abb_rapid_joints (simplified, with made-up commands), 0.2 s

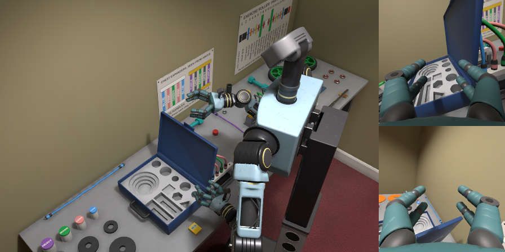R joints -26 -8 -8 141 55 -47 16, 431 -47 447, 75 66 4, 62 -73 30, 59, tips 19 -38 131, 19 38 131, -19 38 131, -19 -38 131. L joints -24 45 -57 101 59 55 29, 285 125 175, 92 -38 -2, -37 -87 -33, 60, tips 19 38 131, 19 -38 131, -19 -38 131, -19 38 131. Torso joints 862. Base. Camera -127 1011 1447, 35 -64 -68, -88 -47 0
T_ROB_R: MoveAbsJ [-25.6,-7.9,-8.3,140.6,55.1,-46.6,16.4], v10, fine, tool0;
T_ROB_R: g_MoveTo 59.3;
T_ROB_R: Set_thumb [18.5,-38.0,131.1];
T_ROB_R: Set_index [18.6,37.6,131.0];
T_ROB_R: Set_middle [-18.6,38.1,131.4];
T_ROB_R: Set_ring [-18.6,-37.8,131.0];
T_ROB_L: MoveAbsJ [-24.4,44.7,-57.2,101.0,58.8,55.5,28.8], v10, fine, tool0;
T_ROB_L: g_MoveTo 59.8;
T_ROB_L: Set_thumb [18.8,38.1,131.0];
T_ROB_L: Set_index [18.6,-37.9,131.2];
T_ROB_L: Set_middle [-18.6,-37.7,130.9];
T_ROB_L: Set_ring [-18.6,37.6,131.1];
Set_torso [861.9];
Set_base [0.0,0.0,0.0];

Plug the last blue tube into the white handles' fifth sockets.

T_ROB_R: MoveAbsJ [-25.8,-7.7,-8.1,140.8,55.4,-46.6,16.4], v300, fine, tool0;
T_ROB_R: g_MoveTo 59.6;
T_ROB_R: Set_thumb [18.5,-38.2,131.2];
T_ROB_R: Set_index [18.6,38.1,130.7];
T_ROB_R: Set_middle [-18.6,38.4,131.4];
T_ROB_R: Set_ring [-18.6,-38.2,131.1];
T_ROB_L: MoveAbsJ [-24.5,44.6,-57.3,101.1,58.7,55.5,28.6], v300, fine, tool0;
T_ROB_L: g_MoveTo 60.1;
T_ROB_L: Set_thumb [18.8,38.3,131.0];
T_ROB_L: Set_index [18.6,-38.4,131.0];
T_ROB_L: Set_middle [-18.6,-38.0,130.9];
T_ROB_L: Set_ring [-18.6,38.0,131.1];
Set_base [33.2,43.6,-1.9];
